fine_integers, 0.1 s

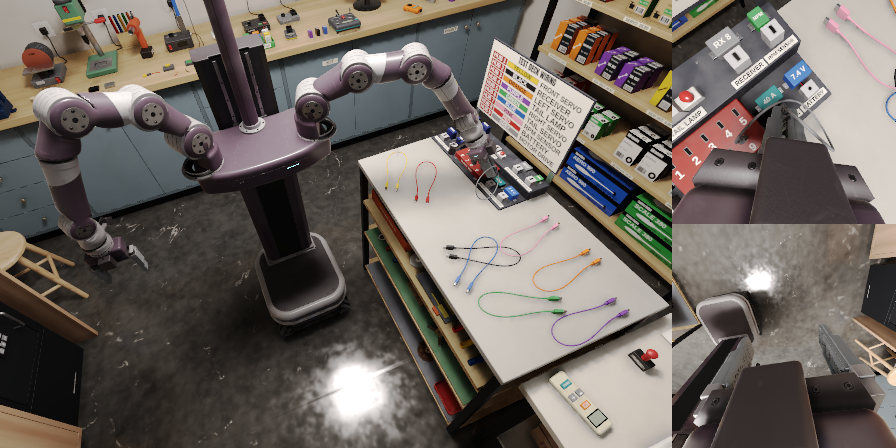R 238 -498 121, 0 0 -100, 0 -100 0, 94. L 330 722 75, 44 35 -82, 62 -78 0, 10. Base. Camera 1008 -71 978, -60 18 -78, 38 92 -8
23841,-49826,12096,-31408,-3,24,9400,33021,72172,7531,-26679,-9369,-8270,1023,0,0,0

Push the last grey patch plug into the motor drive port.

23842,-49807,12108,-31403,-2,14,9400,32989,72199,7059,-26672,-9363,-8327,24,-2,6,-1
